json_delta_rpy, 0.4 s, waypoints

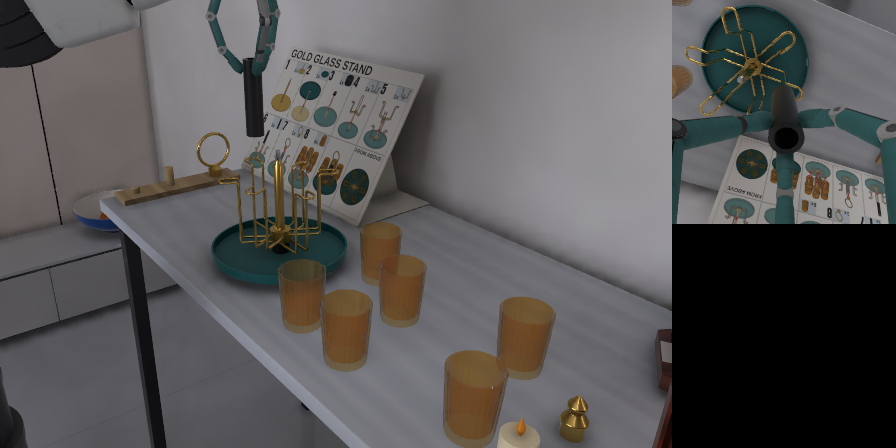R 457 -220 307, 1 1 -100, 64 77 1, 22, tips 0 -16 199, 15 10 199, -16 10 199. Base. Camera -396 -708 482, 84 34 -41, 38 -92 1

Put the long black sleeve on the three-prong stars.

{"arm": {"position": {"x": -28.7, "y": -56.4, "z": 3.2}, "rotation": {"roll": -0.3, "pitch": 0.4, "yaw": 0.0}, "grip": 0.04, "thumb": {"thumb_x": 0.0, "thumb_y": 18.0, "thumb_z": -6.1}, "index": {"index_x": -25.6, "index_y": -14.4, "index_z": -11.0}, "middle": {"middle_x": 24.9, "middle_y": -15.0, "middle_z": -10.8}}, "base": {"forward": 0.0, "left": 0.1, "turn_left": 0.0}}
